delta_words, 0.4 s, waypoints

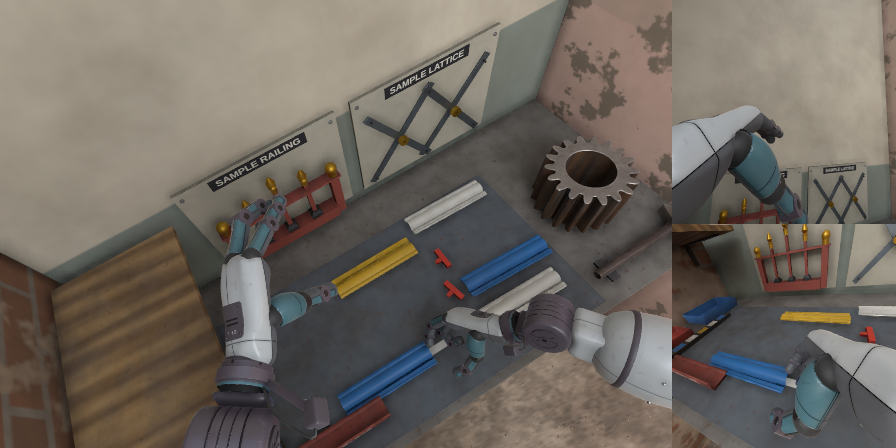R 90 973 206, -45 77 -46, -59 12 79, 42, tips 21 15 149, 22 101 150, 9 54 92. L -130 490 253, 37 54 75, 43 62 -66, 119, tips 21 14 152, 30 -130 154, 6 -130 154. Camera 1017, -14 85 50, 99 16 0

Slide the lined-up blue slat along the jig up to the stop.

R left 14 down 15 near 17 tipnear 2 ccw 2 tipright 1 open 1t501499500i500499500m500500500 L left 1t500500500i500500500m500500500
